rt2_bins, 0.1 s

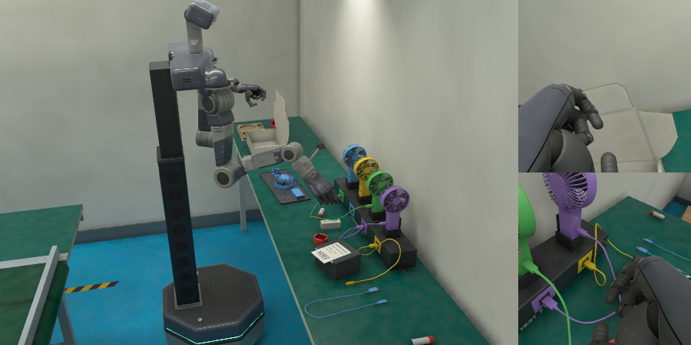R 454 -470 165, 42 12 -90, 27 -96 0, 12, tips 17 28 106, 17 66 107, 6 44 74, -10 40 66, -21 39 60. L 350 349 305, 44 -16 -88, -87 -34 -36, 17, tips 17 -25 106, 17 -70 108, 6 -44 74, -10 -41 66, -21 -39 60. Base. Camera -95 -1991 1051, 16 89 -43, 98 -20 -4

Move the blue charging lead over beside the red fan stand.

0 123 131 124 128 128 144 224 128 128 128 128 128 128 128 128 128 128 128 128 128 128 128 128 128 128 128 128 128 210 128 128 128 128 128 128 128 128 128 128 128 128 128 128 128 128 128 128
